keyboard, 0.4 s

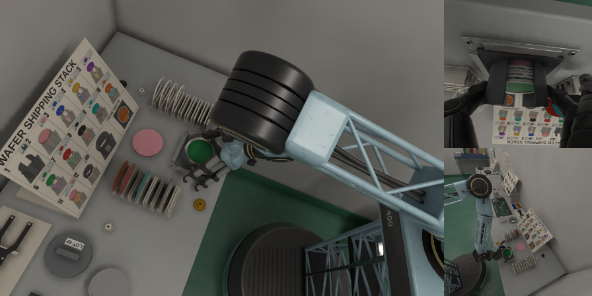R 117 958 455, -70 69 20, -26 1 -96, 95, tips 0 -63 176, 30 114 165, 0 56 178, -30 114 165. Camera 1008, 17 88 44, 98 -19 0

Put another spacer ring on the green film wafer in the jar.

> r2 z2 thumb 0 -3 0 middle 0 6 0
